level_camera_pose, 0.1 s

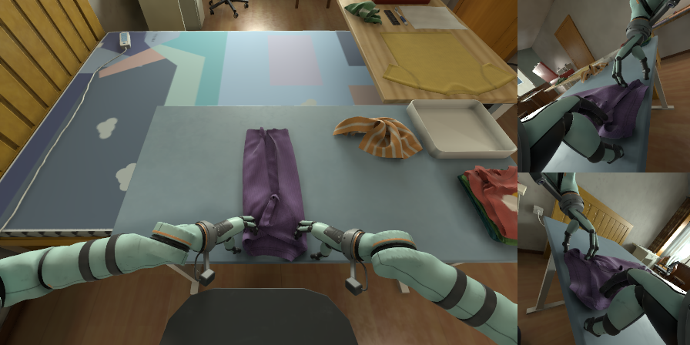R 116 574 165, -34 94 -6, -58 -16 80, 46, tips 12 10 104, 18 68 105, 4 69 105. L -32 573 178, 34 94 -7, -65 18 -74, 45, tips 13 -11 104, 18 -68 105, 3 -69 105. Base. Head 0 50. Camera 1371, 0 83 55, 100 0 0
R529643291466594494442484580046t500500500i500500500m500500500 L492643294534594493435518426045t500500500i500500500m500500500 B500500500 E500500

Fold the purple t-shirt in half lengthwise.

R529644291466594494442484580035t500506500i500495500m500495500 L492644294534594493435518426035t500494500i500505500m500505500 E500499
